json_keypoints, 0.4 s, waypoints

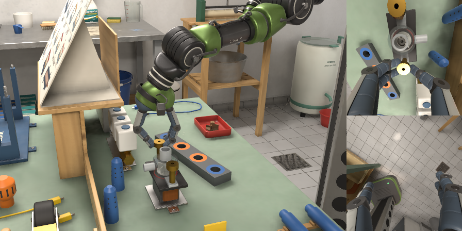R 326 -443 172, 16 -6 -99, -24 -97 2, 126, tips 0 -75 146, 12 74 147, -12 74 147. L 396 585 123, -5 -4 -100, 91 40 -6, 16, tips 0 18 144, 12 -16 146, -12 -16 146. Base. Camera 121 1376 548, 27 -88 -39, -96 -29 1
{"right": {"points": [307.3, -434.9, 289.8, 343.7, -371.6, 169.7, 309.0, -513.4, 173.3], "thumb": [0.0, -74.8, 145.6], "index": [11.5, 73.6, 146.7], "middle": [-11.5, 73.6, 146.7]}, "left": {"points": [402.4, 589.2, 243.1, 412.5, 592.3, 122.2, 379.3, 577.6, 124.5], "thumb": [0.0, 17.8, 144.4], "index": [11.5, -15.8, 146.3], "middle": [-11.5, -15.6, 146.3]}, "base": [0.0, 0.0, 0.000]}

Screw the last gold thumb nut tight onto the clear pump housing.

{"right": {"points": [307.5, -434.3, 290.1, 343.9, -371.0, 170.0, 309.1, -512.9, 173.6]}, "left": {"points": [403.9, 584.8, 243.3, 406.5, 582.4, 122.9, 385.4, 586.7, 124.3], "thumb": [0.0, 1.6, 138.2], "index": [11.5, -0.8, 140.4], "middle": [-11.5, 0.0, 139.6]}, "base": [0.0, -0.1, 0.000]}
